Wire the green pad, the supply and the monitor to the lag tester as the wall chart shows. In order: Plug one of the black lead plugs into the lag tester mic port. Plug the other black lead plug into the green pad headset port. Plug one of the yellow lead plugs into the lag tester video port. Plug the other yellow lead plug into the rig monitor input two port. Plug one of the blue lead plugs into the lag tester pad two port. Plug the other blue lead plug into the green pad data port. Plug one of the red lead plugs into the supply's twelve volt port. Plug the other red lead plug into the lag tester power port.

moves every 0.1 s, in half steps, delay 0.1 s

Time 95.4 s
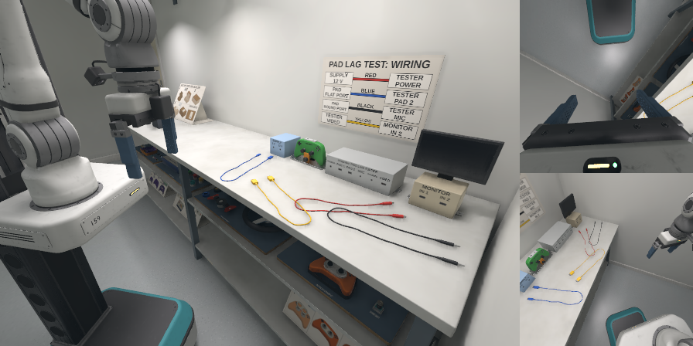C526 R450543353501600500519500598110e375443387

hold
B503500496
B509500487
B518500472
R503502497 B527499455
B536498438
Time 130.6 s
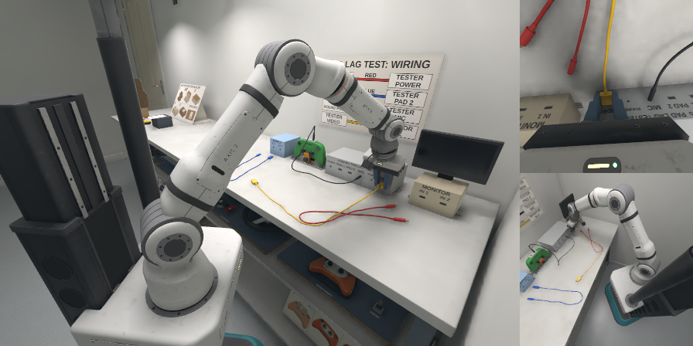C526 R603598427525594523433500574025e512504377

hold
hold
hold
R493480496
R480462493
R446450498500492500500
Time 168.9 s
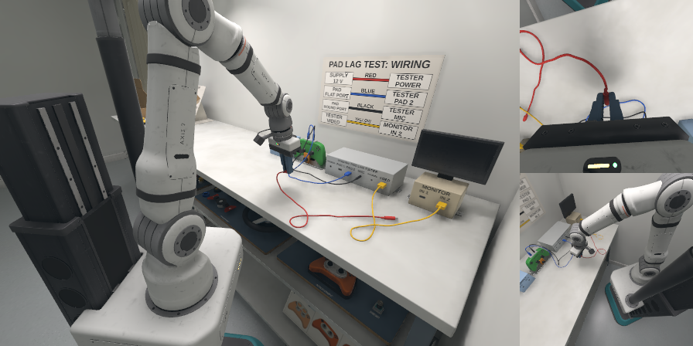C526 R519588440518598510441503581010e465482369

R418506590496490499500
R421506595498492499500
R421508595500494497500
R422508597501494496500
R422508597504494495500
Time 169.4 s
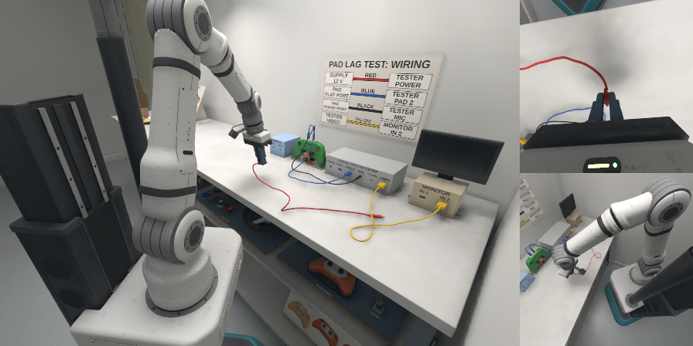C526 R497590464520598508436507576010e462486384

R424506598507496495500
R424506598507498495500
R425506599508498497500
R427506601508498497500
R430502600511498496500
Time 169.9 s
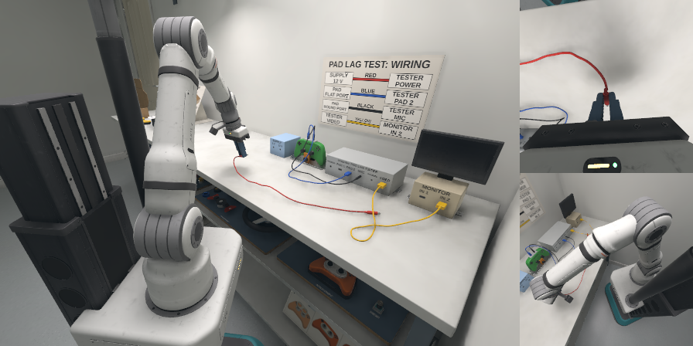C526 R477591489523596513434506575010e456494401

R434502596513498498500
R443502582511498499500
R454502569510498501500
R468502549
R481502528
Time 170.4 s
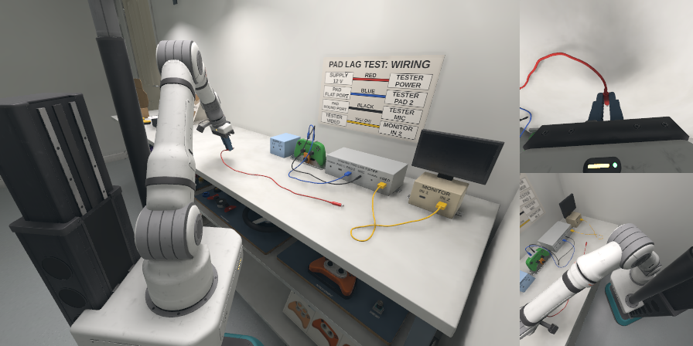C526 R462592511525594522433500574010e450502413

R492500512501500498500
hold
R500498500
hold
R504500498
R521500497
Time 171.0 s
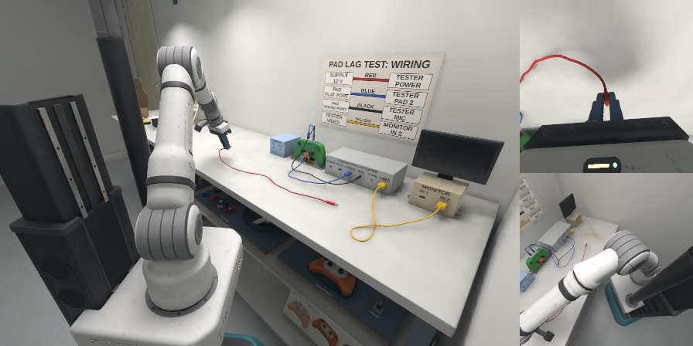C526 R460592514525594523433500574010e449503414

R546502495
R583502492499502502500
R611504490
R628506489499502502500
R632506487497500500500
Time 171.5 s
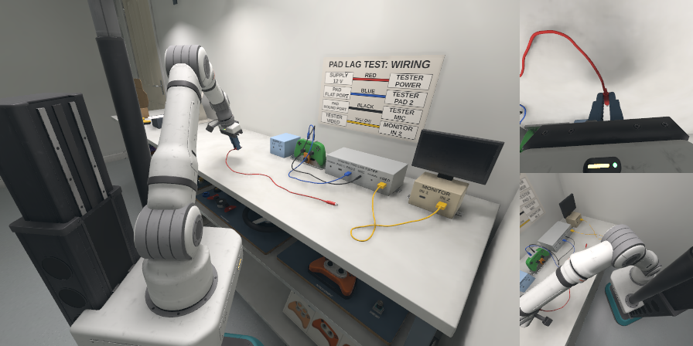C526 R480593512524595522434500575010e459503413

R633508493498498499500
R626510500501498498500
R607514510503498500500
R582516521504500498500
R554516523
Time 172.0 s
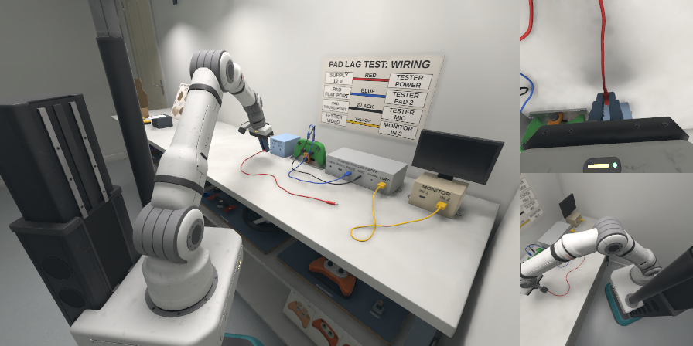C526 R511596512524595522433500574010e473508416

R530512520
R512506510
hold
hold
R506498505
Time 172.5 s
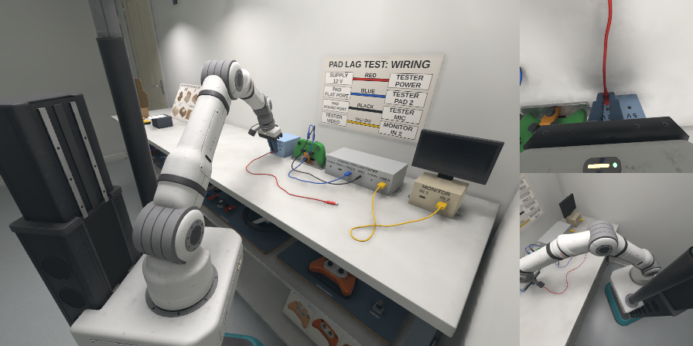C526 R517598515525594523433500574010e475511419

R511498509
R512500510
R509500511
R512498513
R515498516
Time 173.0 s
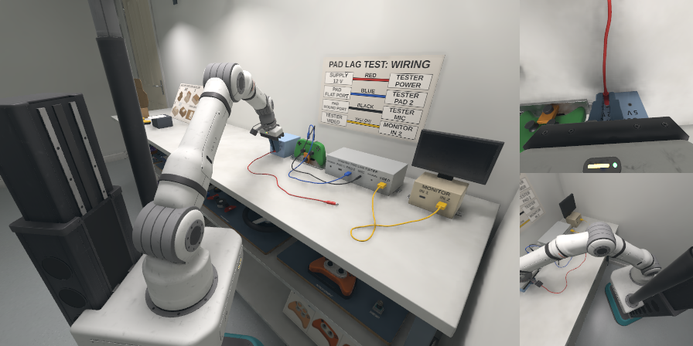C526 R519598517525594522433500574010e477514421

R517498517
R520498520
R515498516
hold
hold
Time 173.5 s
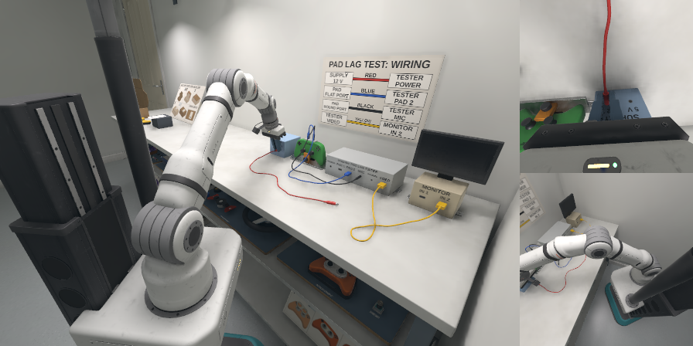C526 R521598519524595521433501574010e478517423

R506500508
R498500499
R497500497
hold
hold
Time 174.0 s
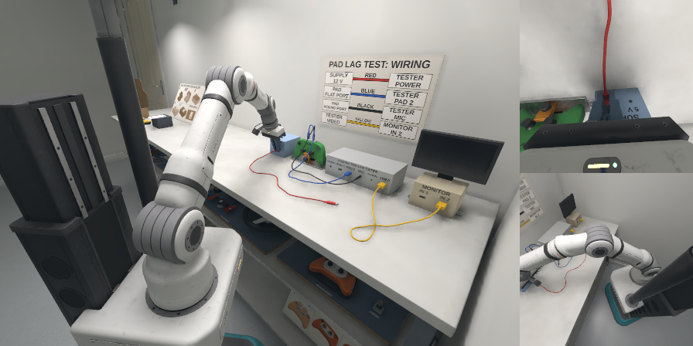C526 R521598519525594523433500574010e477515421

R497498497499500502510
hold
hold
hold
hold
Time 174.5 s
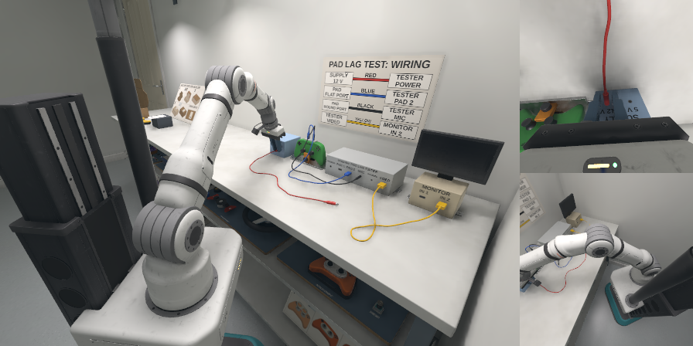C526 R520598518525594523433500574020e477515421

hold
R494480492
R488458480
R485446440499506502500
R487450402496514502507
R493468373493522502500
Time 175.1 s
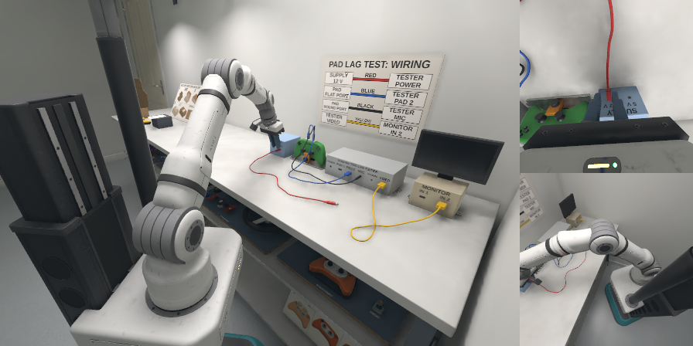C526 R518590510525594521435500576020e474504411

R498484364492528503500
R501496361492532503500
R499498360493536502500
R500498358494538500500
R503498361496540499500
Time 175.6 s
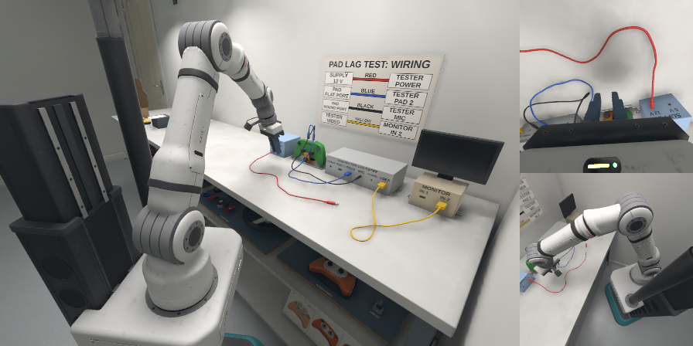C526 R517586475527596510458503591020e469489390

R513500361498544499500
R529502364500548497500
R555506374501552496500
R576508386504556495500
R594512399505558494500
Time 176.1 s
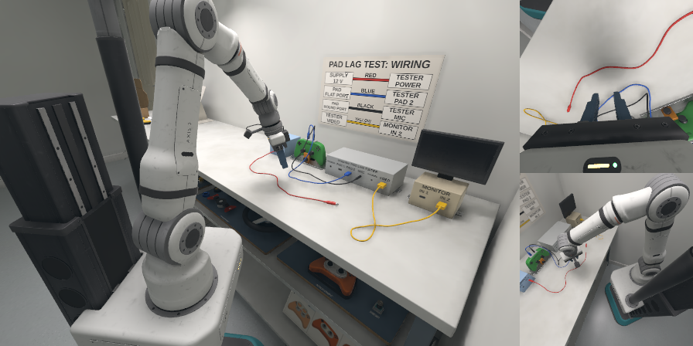C526 R525587441531595498498502600027e468483373

R605514408505560491500
R610516415505558491500
R606520419504552493500
R587534432500542497500
R563546451497530500500
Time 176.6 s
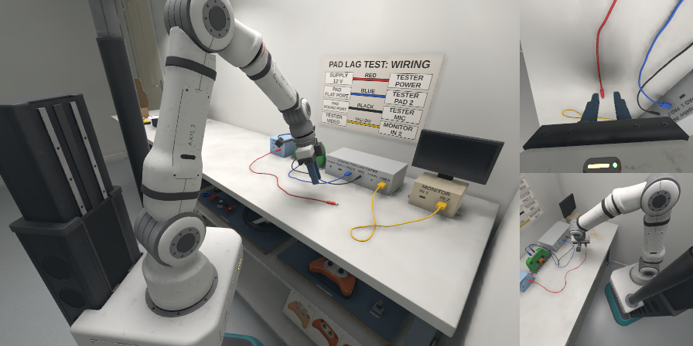C526 R551591418532594487545497589027e478485373

R535544475496518502500
R513534490496508502500
R501518498
hold
hold
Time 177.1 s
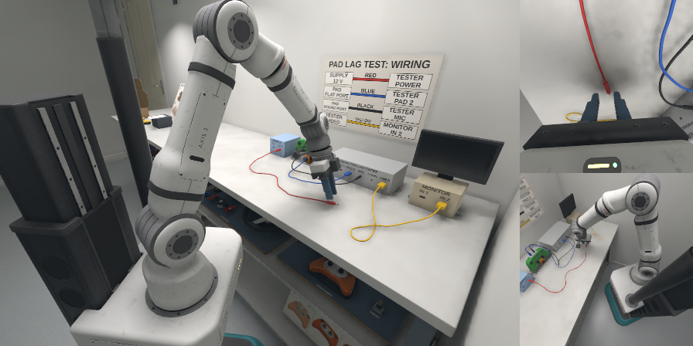C526 R558600414529594481555500584027e485488376

R500500500
R500502500500496500500
R497506503500480500500
R498512506500466500500
R498520506500474500500
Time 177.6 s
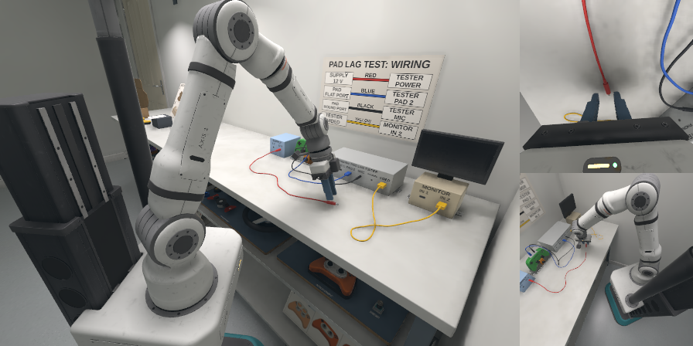C526 R557601414531594484547500588027e484488376

R499526502
R499526502
R500520500500500500473
R500512500
hold
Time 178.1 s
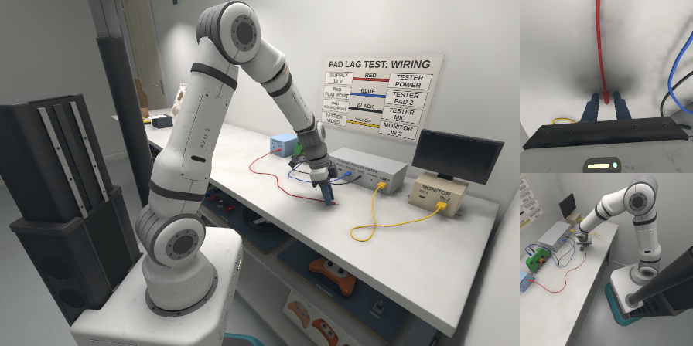C526 R557607415532594486540500592027e486489378

hold
hold
hold
hold
hold
R500482500
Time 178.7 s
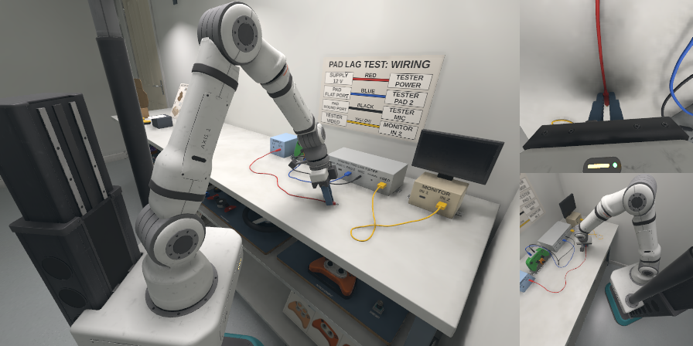C526 R557607415532594487540500592009e486489378

R500460506500496500500
R500438531504476501500
R500432561507452501500
R501452585504436501500
R502478596502428504500
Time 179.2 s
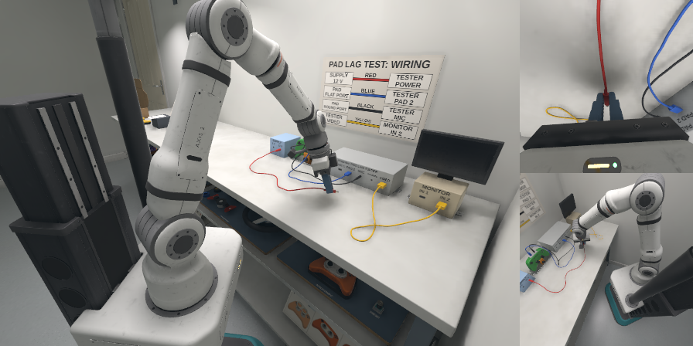C526 R557594423533594497518497598009e481486374

R501500601498424506500
R502504599497424503500
R506508600500424500500
R513512601501428498500
R523516590501444496500
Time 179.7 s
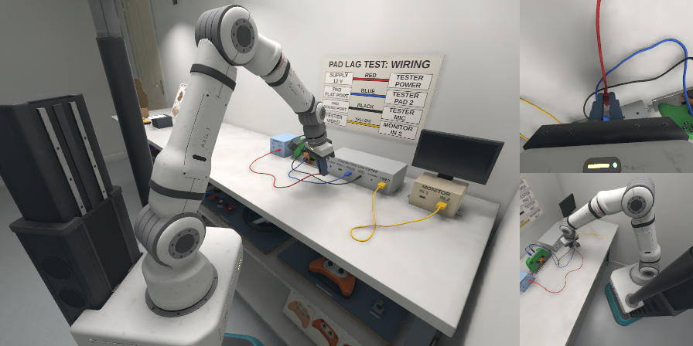C526 R558594449527595515453499588009e487492384

R530518573502460494500
R528514547503478497500
R520510525
R511504509
hold
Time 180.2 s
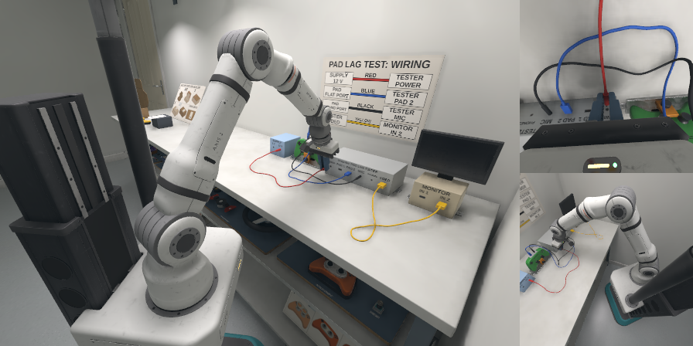C526 R564598463524594523433500574009e493498391

hold
hold
R503500503501500498500
R508500507
R511500509501500498500
R511500509
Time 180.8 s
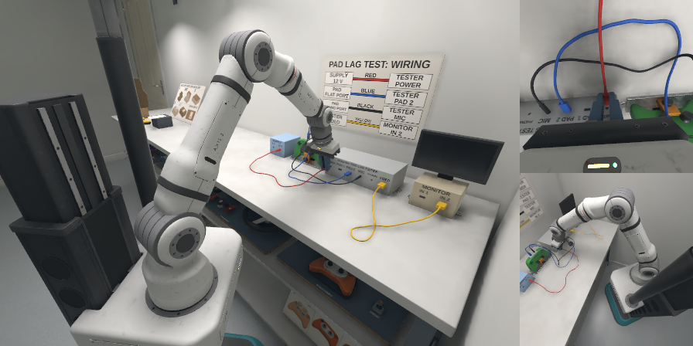C526 R565598464525594523433500574009e494499392

R512500510
R515500516
R520500520
R523500522
hold
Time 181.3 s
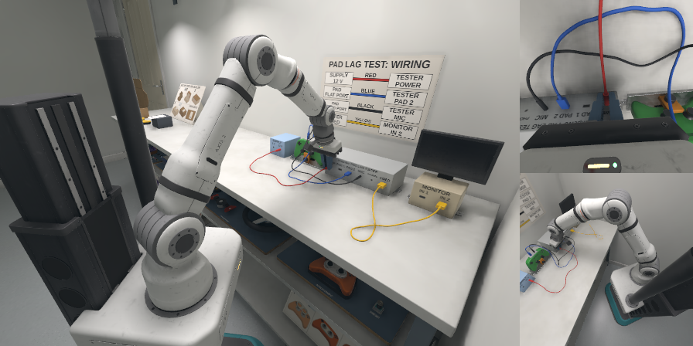C526 R568598466524594522433500574010e496501394

R517500517
hold
hold
R506500508
R498502499
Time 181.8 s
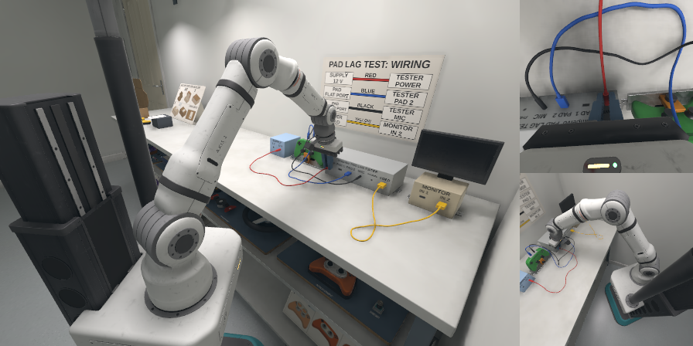C526 R568598466524595522433500574009e496501394

R497500497
R497500497
hold
hold
R497500497500500500510
hold
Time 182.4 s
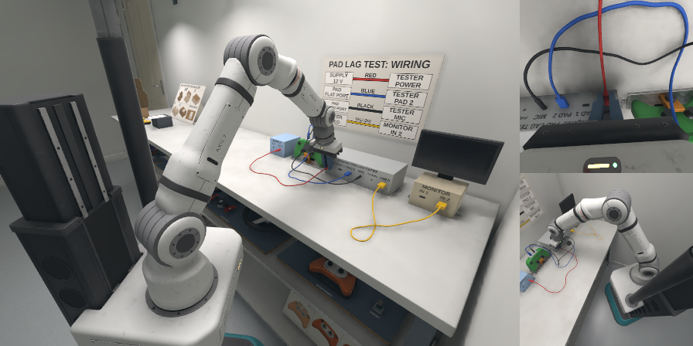C526 R568598466526594524433500574012e495500393

hold
hold
hold
hold
R494478495
R483454486
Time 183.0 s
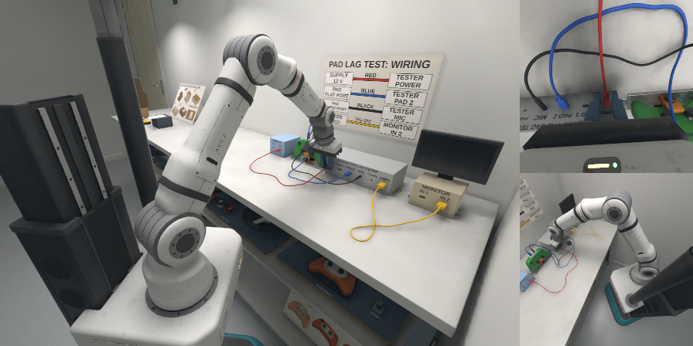C526 R567597465526594524433500574019e494499392

R459430465
R438420444500500500540
R422422428499500502540
R416432423499500502540
R421448430499500502540
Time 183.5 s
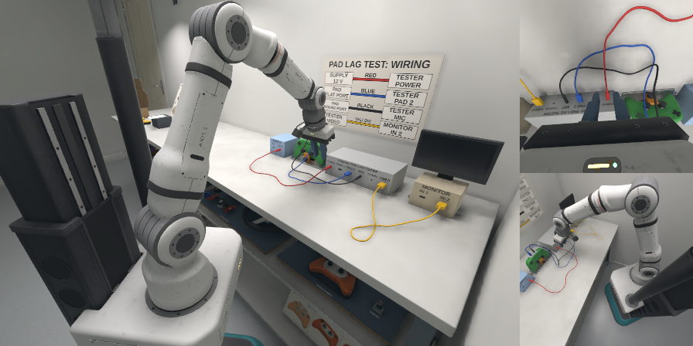C526 R551578451526594524433500574034e478486375

R433456440499500502540
R454470458499500502540
R474482475500500500540
R488492490500500500540
R495498496500500500540
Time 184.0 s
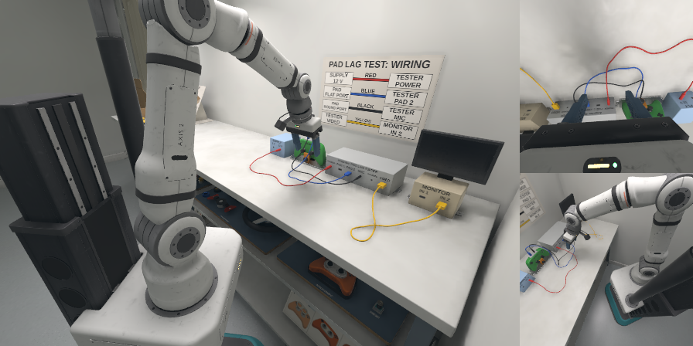C526 R540571441526594524433500574079e467481364

hold
hold
hold
hold
hold
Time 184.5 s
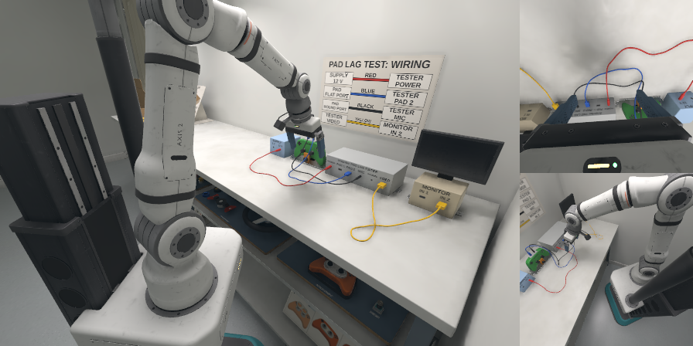C526 R540571441526594524433500574110e467481364

hold
hold
hold
hold
hold
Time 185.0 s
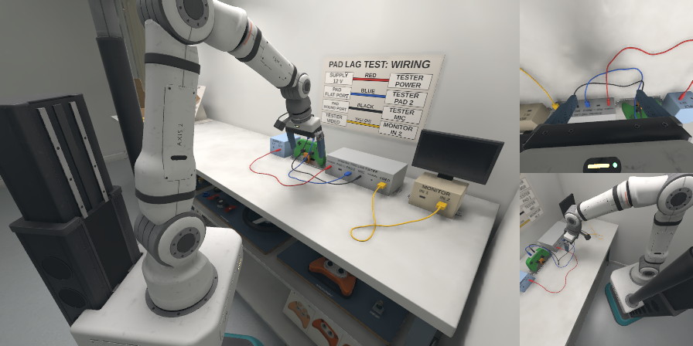C526 R540571441526594524433500574110e467481364

hold
hold
hold
hold
hold
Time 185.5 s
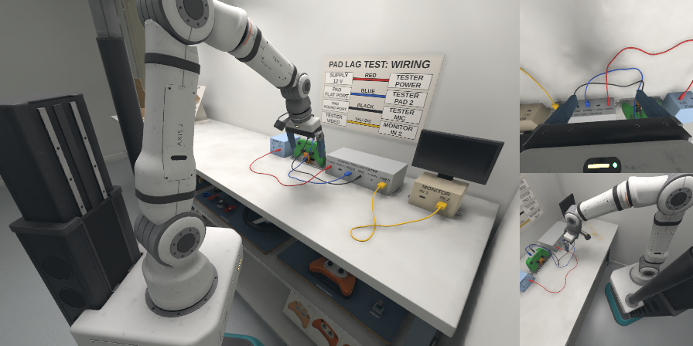C526 R540571441526594524433500574110e467481364

done
